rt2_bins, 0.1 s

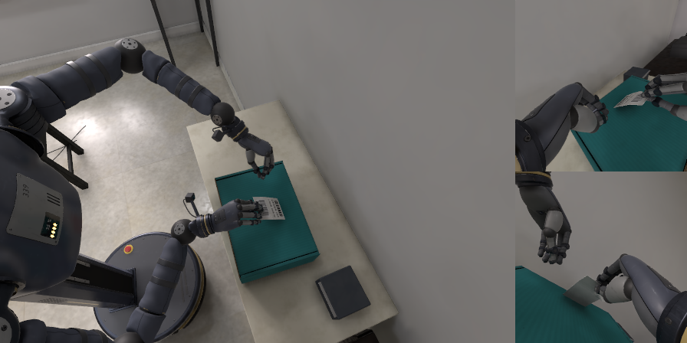R 571 -18 194, 88 -1 -47, 47 0 88, 0, tips 15 43 123, 20 52 126, 5 53 125, -12 44 120, -27 49 109. L 614 91 192, -4 -53 -85, -89 40 -21, 0, tips 15 -42 123, 22 -52 125, 4 -50 125, -13 -51 122, -28 -53 109. Base. Camera 496 -300 950, 13 47 -88, 97 -26 0

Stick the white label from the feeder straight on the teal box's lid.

0 125 130 121 128 128 128 255 128 128 128 128 128 128 128 128 128 128 128 128 128 128 128 127 123 124 134 128 123 255 128 128 128 128 128 128 128 128 128 128 128 128 128 128 128 128 128 128
